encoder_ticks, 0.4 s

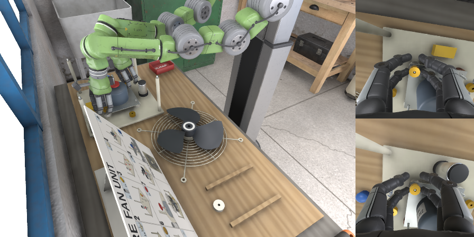R joints -20 39 28 41 108 165 19, 579 4 59, -18 0 -98, -29 95 5, 20, tips 18 -18 146, 18 18 146, -18 19 147, -18 -19 147. L joints -5 45 34 21 141 111 -107, 719 151 57, 16 4 -99, 24 -97 0, 12, tips 18 15 146, 18 -14 145, -18 -18 146, -18 18 146. Torso joints 637. Base. Camera 672 859 630, -26 -67 -69, -94 35 1
1816,2497,2372,2515,3280,3931,2264,20,18,-18,146,18,18,146,-18,19,147,-18,-19,147,1986,2560,2439,2287,3651,3311,830,12,18,15,146,18,-14,145,-18,-18,146,-18,18,146,637,0,0,2048

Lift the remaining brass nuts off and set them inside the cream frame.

1814,2498,2381,2495,3293,3910,2236,0,18,-4,140,18,-2,137,-18,-4,136,-18,3,136,1975,2599,2378,2306,3581,3354,1155,17,18,17,147,18,-16,147,-18,-16,146,-18,15,146,637,0,0,2048
